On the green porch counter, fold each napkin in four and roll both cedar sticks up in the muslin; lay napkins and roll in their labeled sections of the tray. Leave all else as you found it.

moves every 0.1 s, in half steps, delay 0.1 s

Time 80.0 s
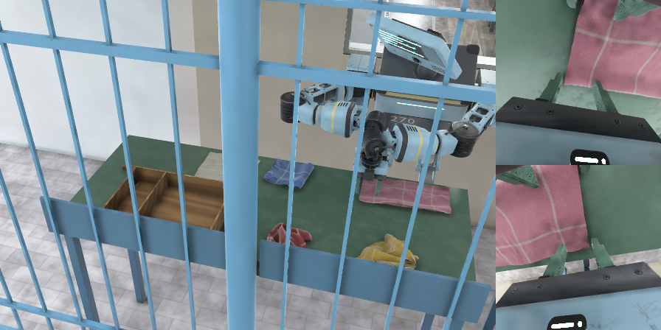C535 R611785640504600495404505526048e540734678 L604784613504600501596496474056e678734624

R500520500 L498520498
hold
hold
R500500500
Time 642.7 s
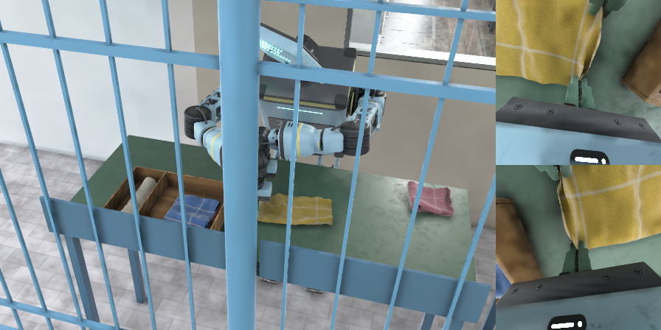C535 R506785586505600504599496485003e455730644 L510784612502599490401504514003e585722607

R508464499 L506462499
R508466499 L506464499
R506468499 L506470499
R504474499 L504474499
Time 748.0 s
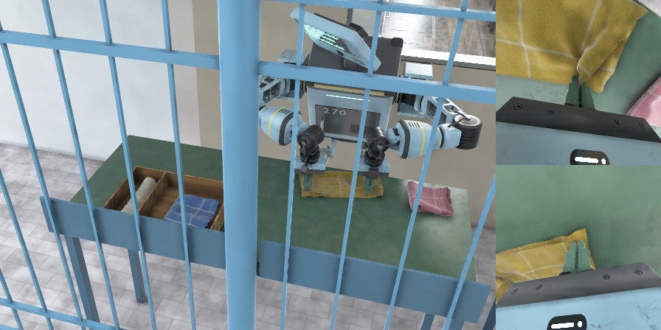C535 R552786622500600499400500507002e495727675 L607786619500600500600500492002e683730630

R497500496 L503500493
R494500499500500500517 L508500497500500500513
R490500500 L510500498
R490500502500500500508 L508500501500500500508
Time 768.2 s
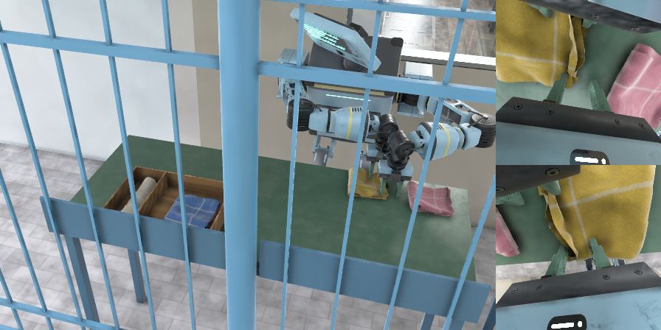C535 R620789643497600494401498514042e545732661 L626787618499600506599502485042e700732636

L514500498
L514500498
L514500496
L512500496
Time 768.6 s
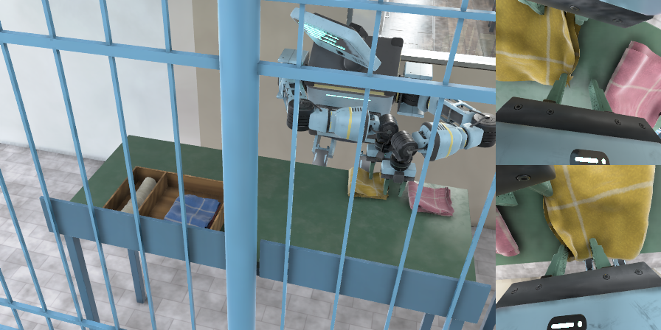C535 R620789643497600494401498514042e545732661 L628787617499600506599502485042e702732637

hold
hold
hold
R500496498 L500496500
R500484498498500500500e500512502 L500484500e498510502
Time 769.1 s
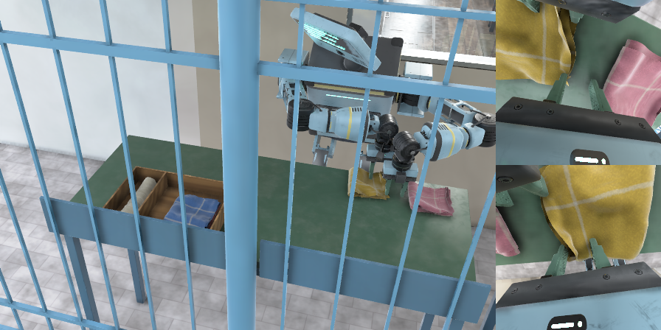C535 R620789643497600494401498514042e545732661 L629787617499600506599502485042e703732638

R500470500e501514504 L500468500e498510502
R500458500e503506506 L500456498e497504505
R498450500e505496507 L500450500498500500500e495496505
R500450500e506484509 L498452498e495484505
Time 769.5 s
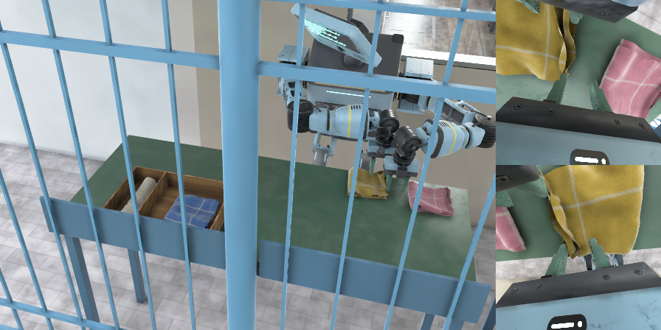C535 R620783643497600493401498514042e546733662 L630781617499600506599502485042e702734639

R500458500e507480509 L500456500e495478505
R500458500498500502500e506476509 L500456500e495476505
R500462500e506476509 L500462500e495476507
R500464500e506476511 L500464500e495474507
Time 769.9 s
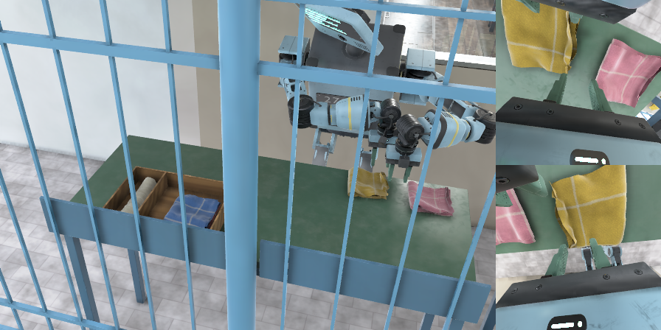C535 R620772643497600493401498514042e547729664 L629770617499600504599502485042e701729640

R500460500e506476513 L500460500e495472509
R500460500e506474515 L500460500e493472509
R500462500e507476517 L500462500e494472511
R500466502e509482519 L500468500e492474513
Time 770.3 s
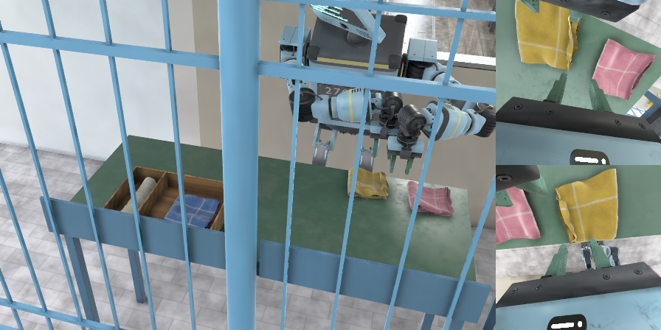C535 R620763643496600492401498514042e548723667 L629761617499600504599502485042e700723641

R500476502502500500500e510488523 L500478502502500500500e492480515
R500494502e509506519 L500494502e492498511
R500504500502500500500e506516511 L500506500e495510505
R500506500 L500508502
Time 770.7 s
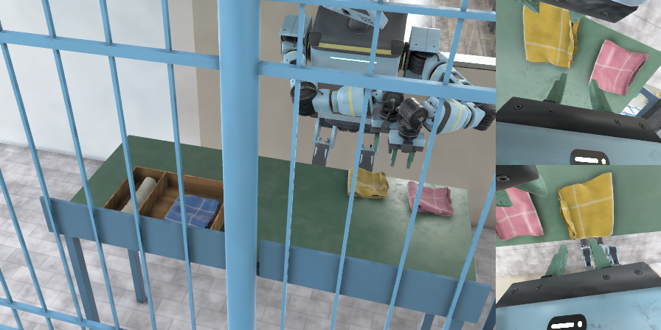C535 R620758643497600493401498514042e550721671 L629756617499600505599502485042e699719644

L500496500500500500500
L500494500
hold
B499502500
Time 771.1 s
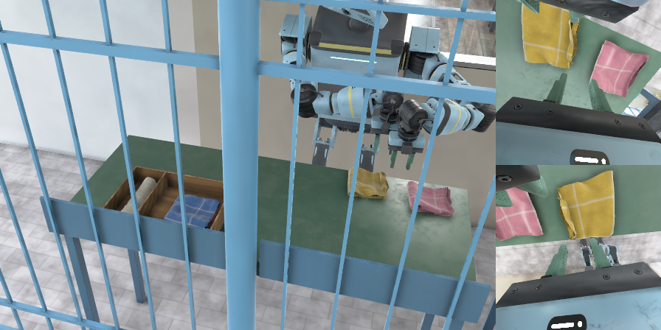C535 R620759643497600494401498514042e551723671 L629757617499600506599502485042e698721644

B496506500
B492512500
B487518500
B483524500
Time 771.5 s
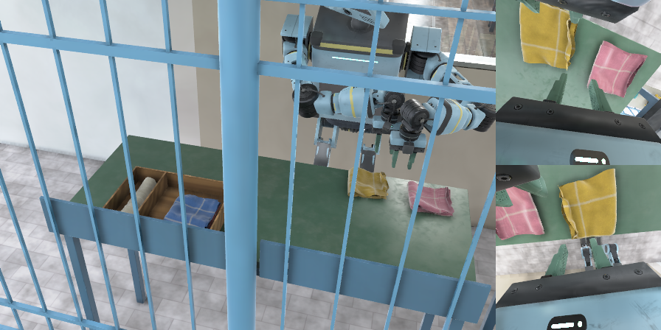C535 R622759644497600494401498514042e553723672 L632757618499600506599502485042e701721645

B481528500
B479531500
B477533500
B475535500
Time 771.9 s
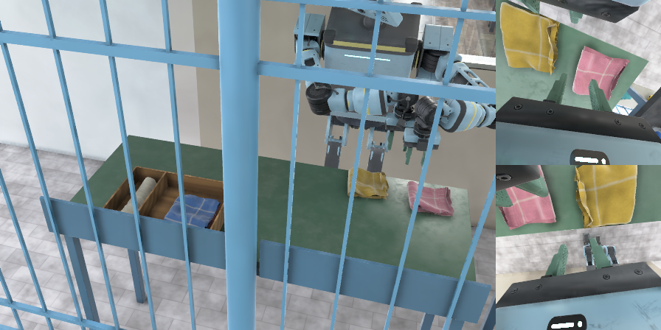C535 R636759649497600494401498514042e567723677 L645757622499600506599502485042e714721650

B475536501
B475536501
B476534500
B478532500
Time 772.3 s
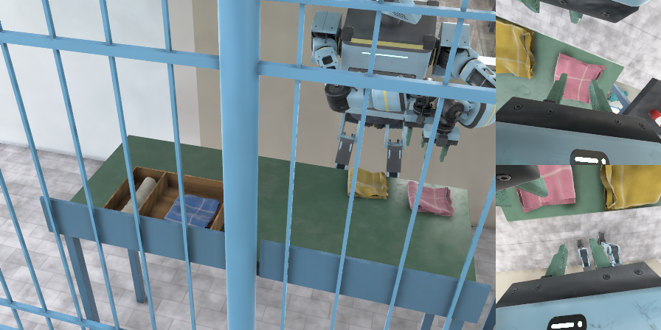C535 R654759655497600494401498514042e585723683 L664757629499600506599502485042e732721656

B481529500
B483525500
B486520500
B490514500
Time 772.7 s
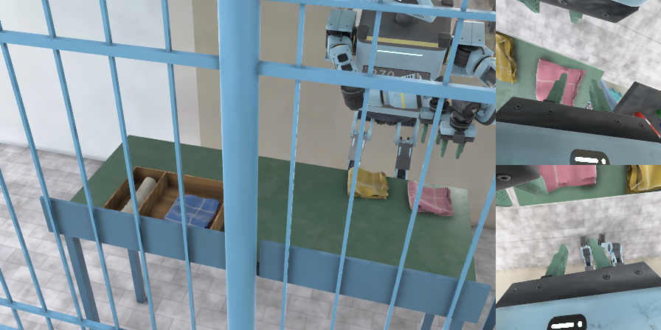C535 R669759660497600494401497514042e599723688 L678757634499600506599502485042e747721661

B494509500
hold
hold
hold
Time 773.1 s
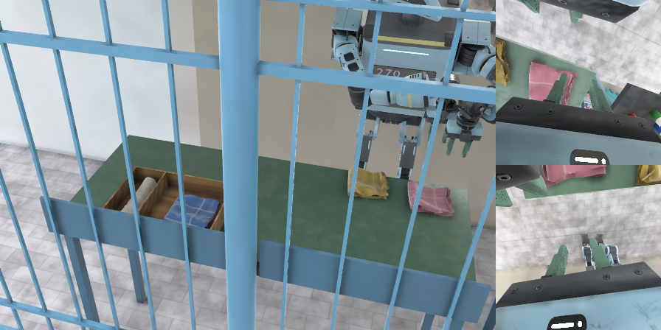C535 R674759662497600494401497514042e604723690 L683757636499600506599502485042e752721663

hold
hold
hold
hold
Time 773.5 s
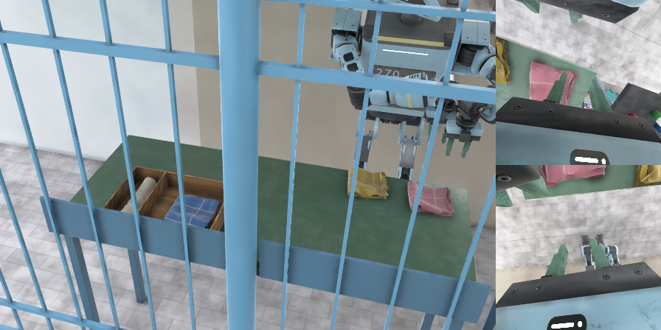C535 R673759662497600494401498514042e604723690 L683757636499600506599502485042e752721663

hold
R480500501500490500500e475490496 L497500492500490500500e499488496
R460500502502482500503e448480492 L496500485498482498503e497480494
R448500502504478499500e438476493 L493502479498478498500e493486493
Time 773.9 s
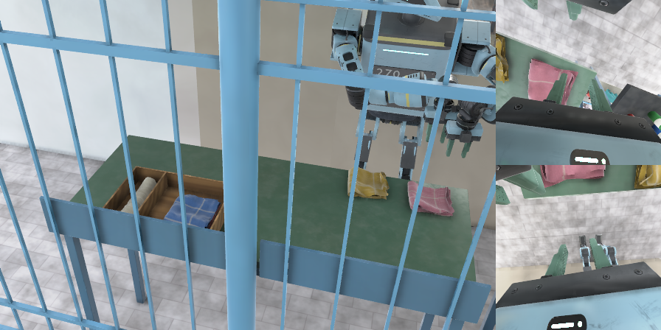C535 R671759662497600494400498509043e602722689 L683757634499600506599502490042e752720663

R447500500504476499500e439476497 L491504479498476500500e489496496
R445502500502474500500e441484501 L491504479498474500500
R445502498502474500504 L491504479498474498505
R443504495504472499500 L490508477498472498500
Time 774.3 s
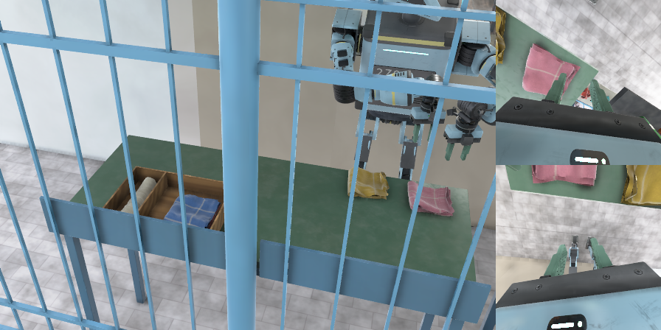C535 R659759662498600495400498491049e589717689 L681758630499600504600501508050e750718662

R440504493504470499503 L488506476498470498500
R440506491504470499500 L488508476498468498500
R439506487504468501503 L486510476496466499505
R439506485504466501500 L484512474496466499500
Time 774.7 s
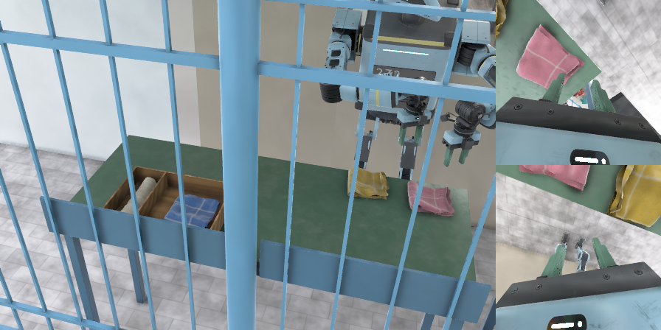C535 R646760660500600498405499469055e577718691 L678759625499600502595500531055e746719660

R441506483504466499500 L484512474498466498500
R442508479502464500500 L482514475498464498500
R445512474502464500500 L482516475498464500500
R447516470500464502500 L480518475500464500500
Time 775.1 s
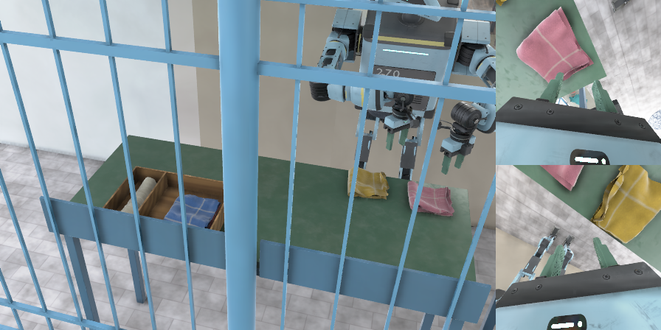C535 R634762656500600500417500445055e568718694 L675762619500600500583500555055e740720659

R448520468500464502503 L480520475500464500503
R450522465500464500500 L478524477500464500500
R452524463500466500500 L477524479500466500500
R454526463500468500500 L475526482500468500500
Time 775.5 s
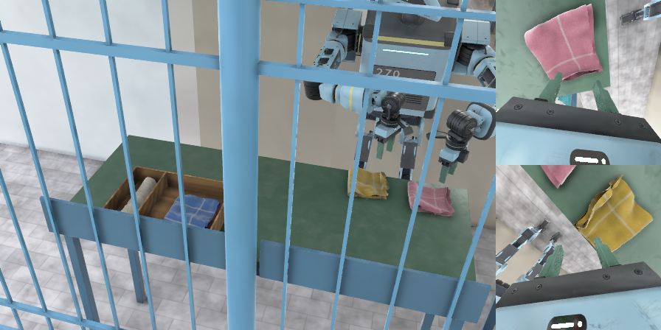C535 R623766648500600500434500425058e562718696 L670767614500600500566500576058e734722658

R458526462500468500500 L475526484500470500500
R462528463498470500500 L477526483498472500500
R466528463498472500500 L477524485498472500500
R468526463500474502500 L480524487500474500500e471502498
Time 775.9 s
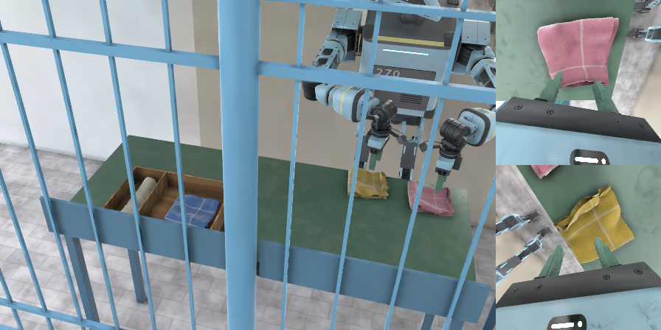C535 R614772640500600500453500412058e561719697 L665773610500600500547500588058e726724657

R472524462500476500500 L480524487500476500500e471500498
R476524463500476500500 L480524487500478500500
R479524467498478500500 L480524489500478500500
R487514480498486500500 L487514494
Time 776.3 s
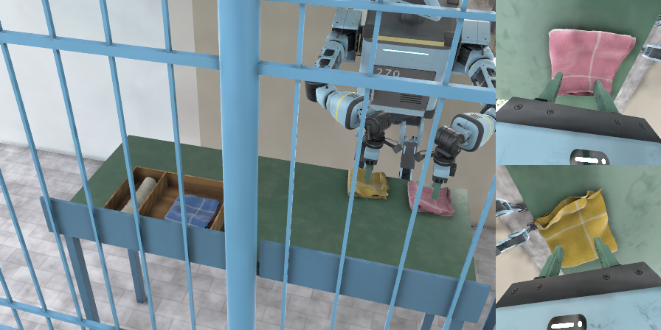C535 R608778632500600501470501405058e564720696 L661778607500600501530499595058e720725657

R495504493
hold
hold
R500510500 L500510500
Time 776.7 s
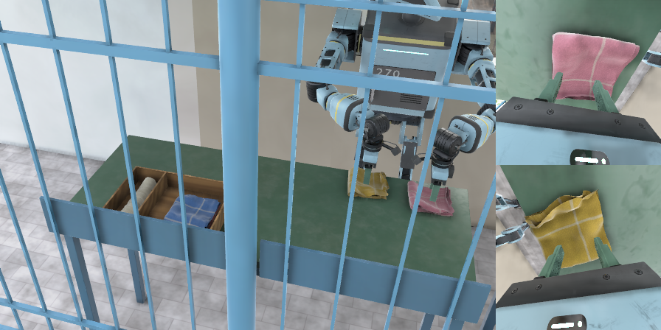C535 R607779630500600500474500404058e565720695 L660779607500600500527500596058e718726657

R500522500 L500522500
R500532500e504508499 L500530502
R500532500 L500530502
R500530500 L500528502
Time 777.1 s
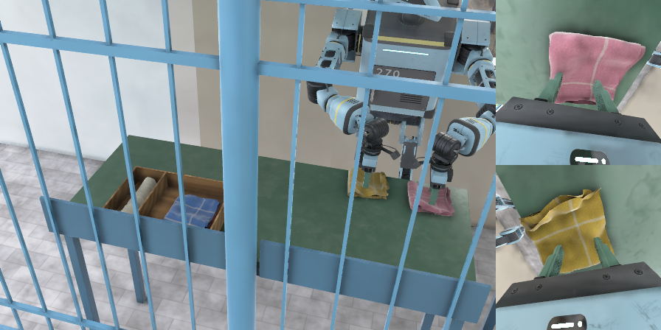C535 R607784630500600500474500404058e565722695 L660784607500600500527500596058e717728658

R500526502 L500524502
R500516500 L500516500
L500506500
hold
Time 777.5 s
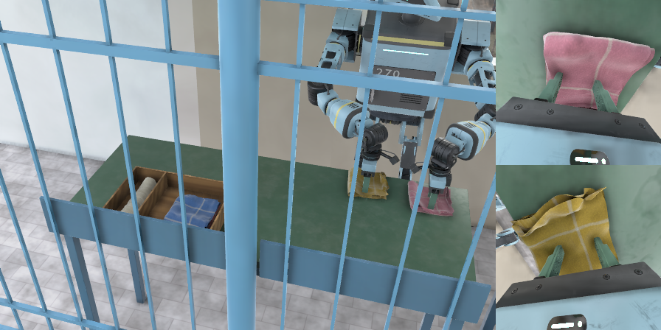C535 R607788630500600500474500404058e566724696 L660788607500600500527500596058e717730659

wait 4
R500502500 L500502500
R500504500
R500504500 L500504500
R500502500
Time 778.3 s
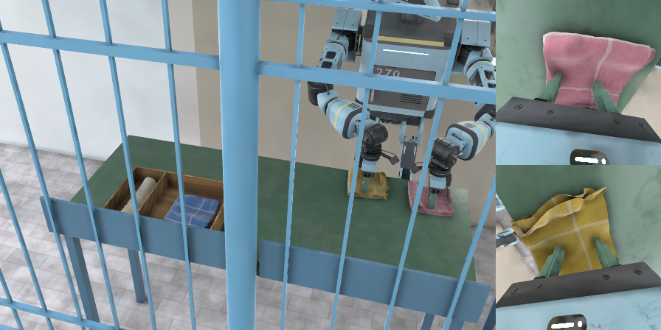C535 R607789630500600500473500404058e566724696 L660788607500600500527500596058e717730659

R500502500 L500502500
R500504500 L500502500
hold
L500502500
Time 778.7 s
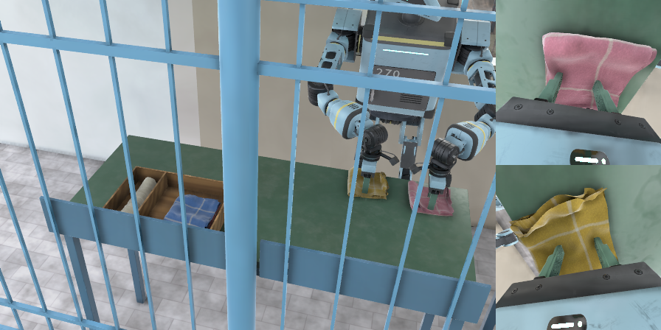C535 R607789630500600500473500404058e567724696 L660789607500600500527500596058e717730659

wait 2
R500502502 L500502502
R501502506 L503502506
R504502510 L504502510500498500500
R504502512 L504502510
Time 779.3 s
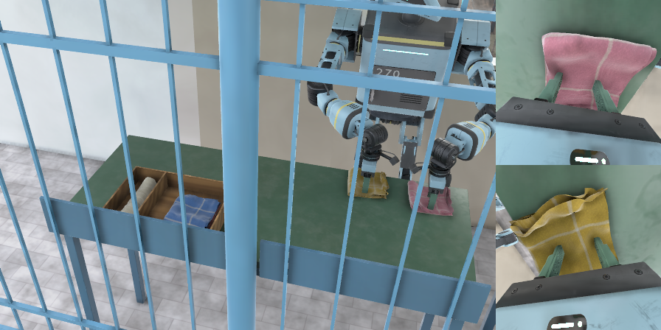C535 R607789631500600500473500404058e566724696 L660789608500600500527500596058e717731659

R502502512 L504502510
R502502510 L504502510
R504502510 L504502512
R504502512 L504502512
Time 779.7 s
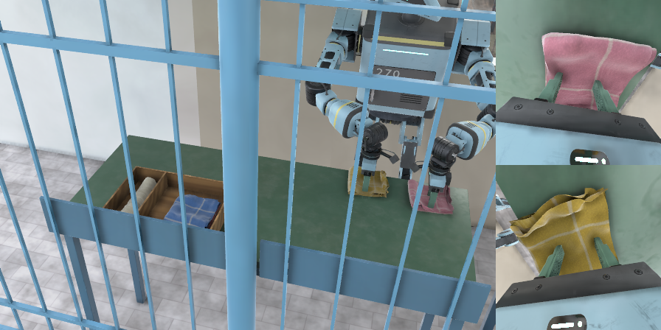C535 R608789633500600500473500404058e564725697 L660789610500600500526500596058e720731659

R502502510 L503502508
hold
hold
hold
L501502504
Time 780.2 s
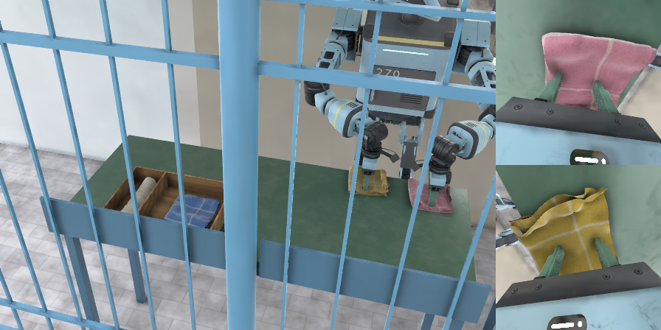C535 R608789635500600500474500404058e563725697 L661789611500600500526500597058e721732659

R501502504 L501502508
R501502506 L504502512
R501502506 L504502514
R503502506 L504502515
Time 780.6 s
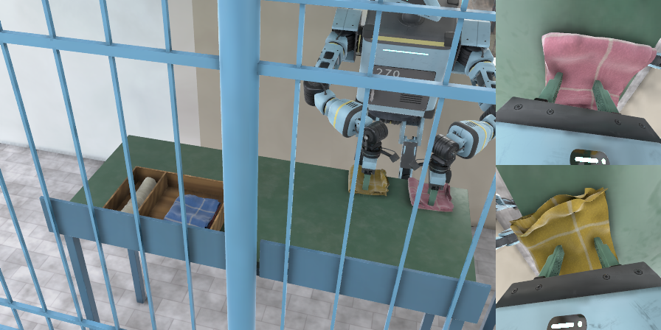C535 R608789635500600500473500404058e563725698 L661789613500600500526500596058e723732660

R503502506 L504502515
R503502506 L504502515
R501502506 L504502514
R501502506 L504502514
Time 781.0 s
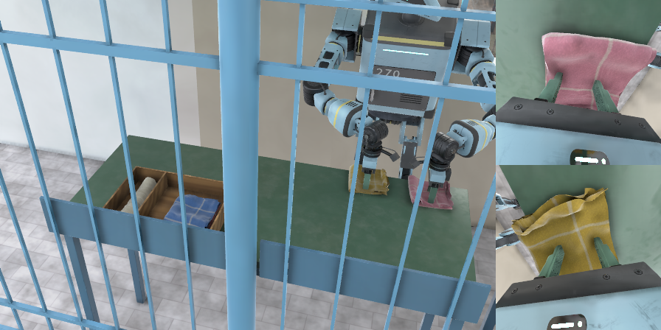C535 R609789636500600500474500404058e562726698 L662789617500600500526500596058e725733660

R501502506 L504502514
R503502506 L504502514
R503502506 L504502515
R501502506 L504502515
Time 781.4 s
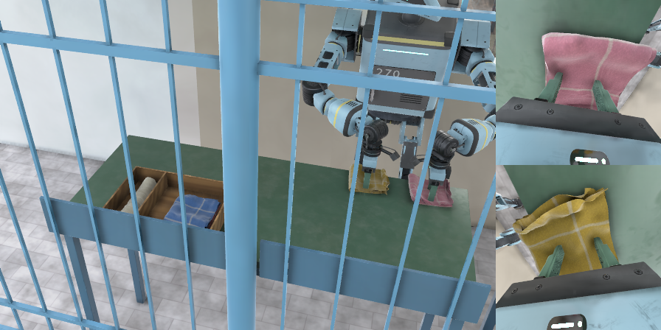C535 R609789638500600500473500404058e562726698 L663789620500600500526500596058e728734661

R501502506 L504502514
R501502506 L504502514
R501504506 L504502515
R501502506 L502502516
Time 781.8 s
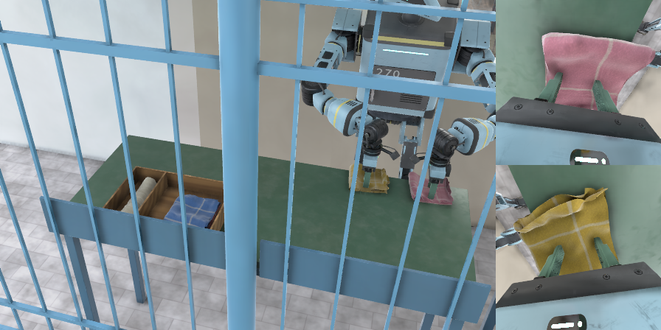C535 R609789639500600500474500404058e561726699 L664789623500600500526500596058e730735661

R503502506 L504502514
L504502512
R500502502
hold
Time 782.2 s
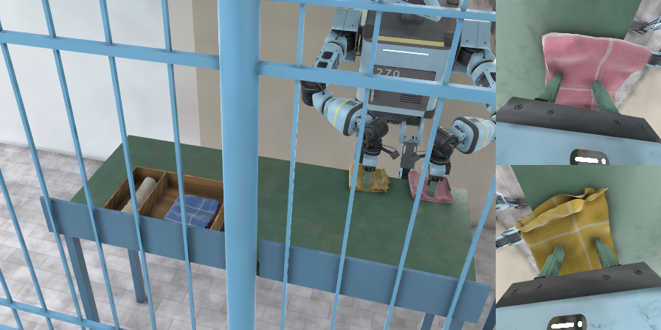C535 R610789640500600500473500404058e560726699 L665789625500600500526500596058e732735662

hold
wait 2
R500494500 L500492500
R500484500 L500482500
R502476500 L500476498
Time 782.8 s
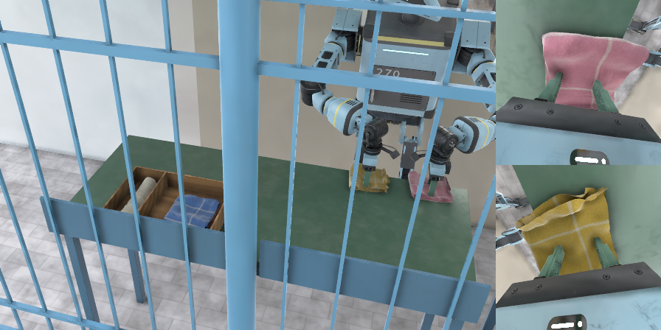C535 R610788640500600500473500404058e560726699 L665788626500600500526500596058e733735662

R500476500 L500478498
R500486500 L500486500
hold
hold
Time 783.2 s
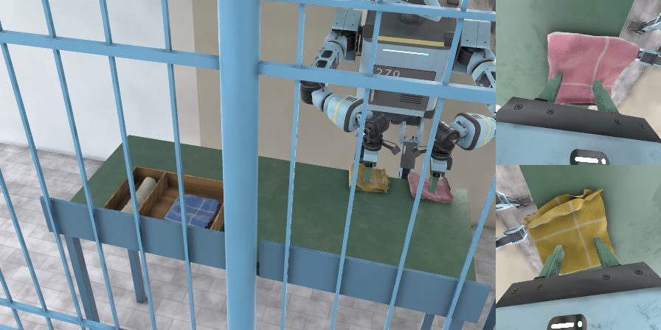C535 R610784640500600500474500404058e559724699 L665784626500600500526500596058e733734661

hold
R503492508492500503500 L499492506492500503500
R506484515485500504500 L500484514483500505500
R507478517481500505500 L505480517479500505500
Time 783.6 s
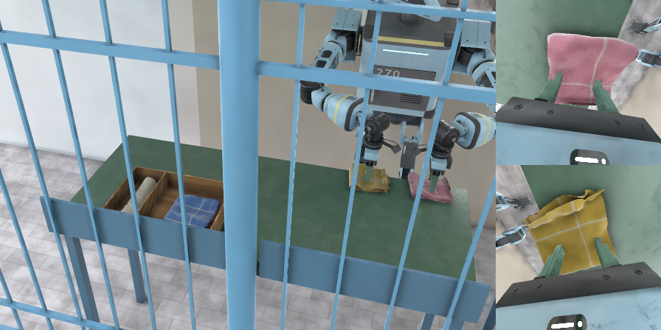C535 R610783641499600496474496404058e559724699 L665783626499600496526504596058e734734662

R509480519479500505500 L505482517479500505500
R507482519477500508500 L504482515479500507500
R507484519477500508500 L503484518479500507500
R507486521477500508500 L505488519477500508500
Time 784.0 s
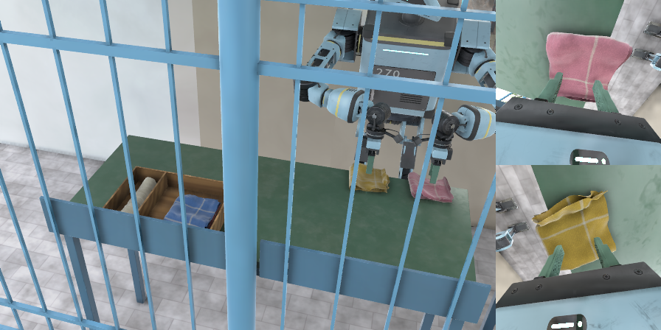C535 R612779645494598479474479406058e553723702 L666779630494598480526521594058e741734664

R508490523475500508500 L505492521475500506500
R508496525473500508500 L506496523473500506500
R508500525471500509500e489504508 L506498527471500509500
R508502527471500509500 L509502529471500509500
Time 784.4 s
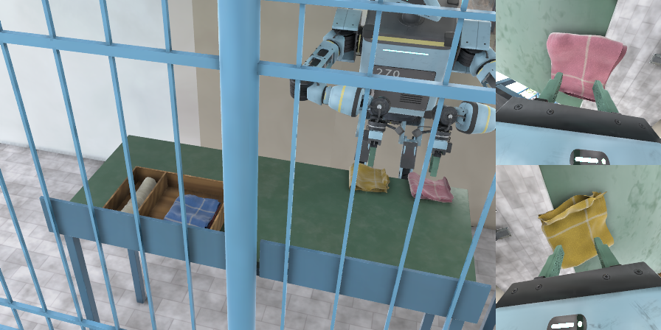C535 R613777650489591461476459412058e550723704 L667778635490591461524541588058e747735667

R509502529471500509500 L509502529469502509500
R509504531469500509500 L509504529469500509500
R509506529469500509500 L509506529469500509500
R508506527469500509500 L508506527469500509500
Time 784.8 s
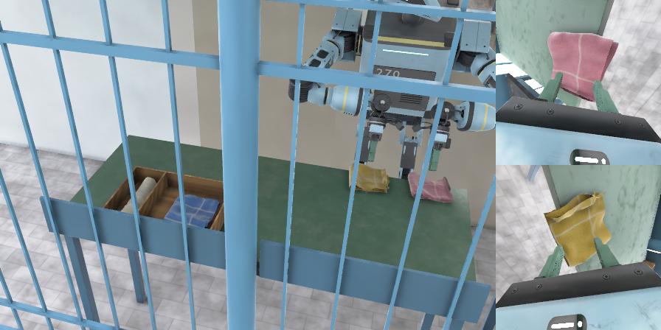C535 R615778656483579441479439424058e549726706 L669778641484579441521561576058e754739672

R508508525469500509500 L508506525469500509500e518520524
R507510521469498509500 L507508521469500509500e514520524
R507510519471500509500 L505510519469500509500e512524524
R505514517473500508500 L505514517471500509500
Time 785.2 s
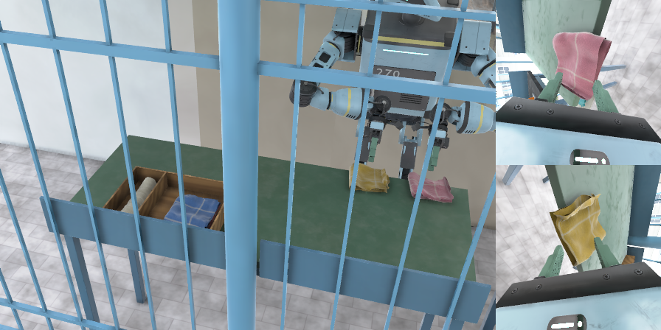C535 R616780661479562424484421440058e551731707 L670780646479562424517578560058e758744677

R504520515473500508500 L504518514473500508500
R504522512475500508500e522524499 L504522512475500508500
R504524512477500508500 L502524512477500506500
R504524512477500508500 L502524512477500506500
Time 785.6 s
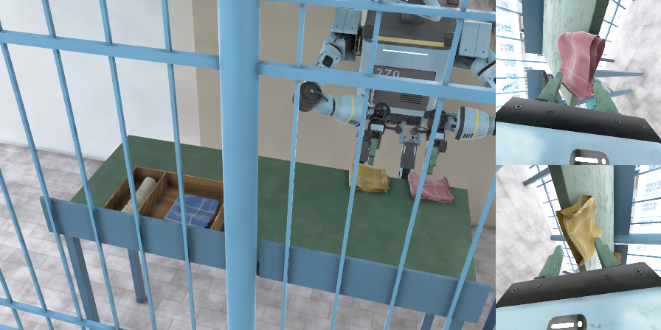C535 R617784665476545414488411457058e556738707 L671784650476545414512589543058e759750683

R504526512479500505500e516538514 L504526510479500505500
R501524508481500505500e510544525 L503526508481500507500
R501524508483500505500e508544527 L501522508483500507500
R501516506488500504500e505528517 L501514506488500504500
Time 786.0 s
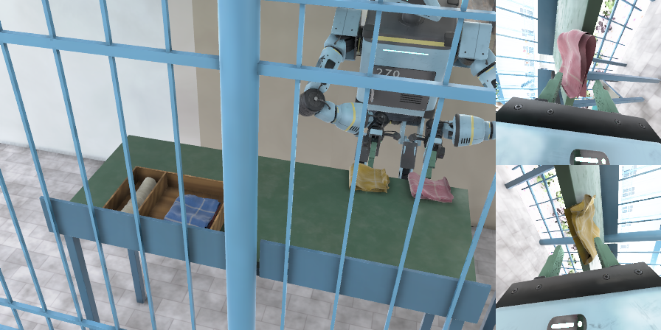C535 R618789667474530408492405471058e559745710 L671789652474530408508596529058e759754687

Re501510508
hold
hold
hold
hold
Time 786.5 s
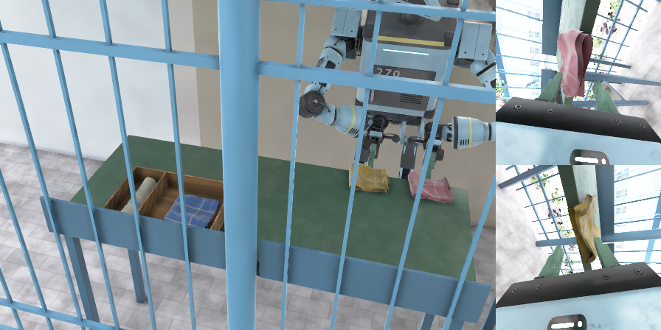C535 R618790667474526407493403475058e560749712 L672790652474526407507597525058e759756689

R499500492500500500503 L497506492500500500515
R495500483e493504505 L496510485500500500518
R492500477e491502506 L495508479
R492500477 L492504475
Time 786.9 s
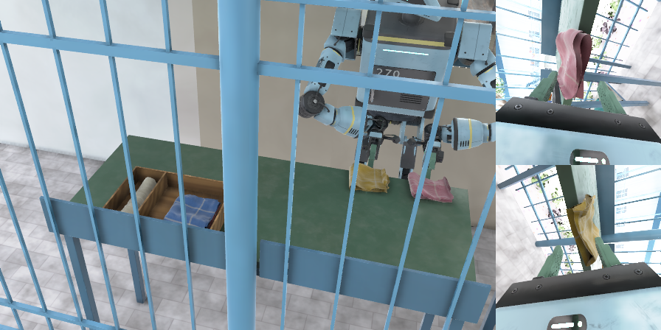C535 R617791665474526407493404475061e559749712 L671792650474526407507597525076e758756688

R492498473 L492500473
R491502471 L491500471
R491500471 L491500471
R491500471 L491500471
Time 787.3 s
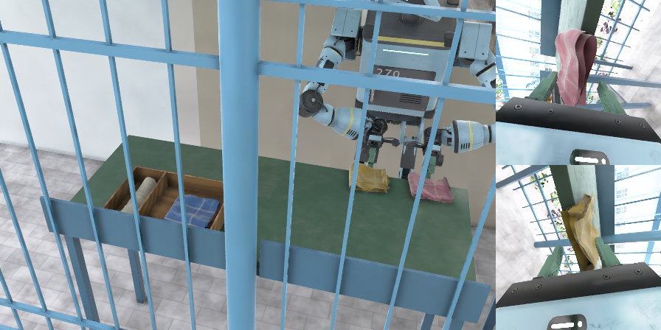C535 R616791659474526407493403475061e558748712 L669792644474526407507597525076e757756686

R492500475 L494500475e492492485
R495500479 L495500479
R496500486 L496500486
hold
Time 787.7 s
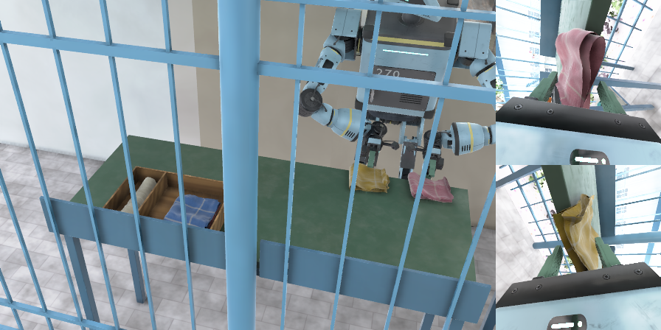C535 R614791654474526407493403475061e557747712 L668792639474526407507597525076e755754684

hold
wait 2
R500500498 L500498498500500500497
R500498498500500500496 L499496496
R499498496 L499494494500500500495
